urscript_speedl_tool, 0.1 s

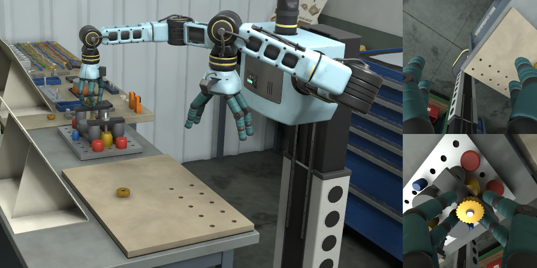R -342 702 2188, 0 100 0, 28 0 96, 32, tips 19 -24 131, 19 24 131, -19 24 131, -19 -24 131. L 63 496 1400, 0 100 0, -88 0 47, 112, tips 19 66 131, 19 -66 131, -19 -66 131, -19 66 131. Base. Camera 831, 2 35 94, 100 -5 0

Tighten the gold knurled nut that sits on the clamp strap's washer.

speedl(in_tool([0.000, -0.002, -0.004, -0.02, 0.00, -1.98]), a=5) # right
rq_move(182) # right
set_thumb([0.000, 0.000, 0.000]) # right
set_index([0.000, 0.000, 0.000]) # right
set_middle([0.000, 0.000, 0.000]) # right
set_ring([0.000, 0.000, 0.000]) # right
speedl(in_tool([0.000, 0.000, 0.000, 0.00, 0.00, 0.00]), a=5) # left
rq_move(0) # left
set_thumb([0.000, 0.000, 0.000]) # left
set_index([0.000, 0.000, 0.000]) # left
set_middle([0.000, 0.000, 0.000]) # left
set_ring([0.000, 0.000, 0.000]) # left
set_base([0.000, 0.000, 0.00])
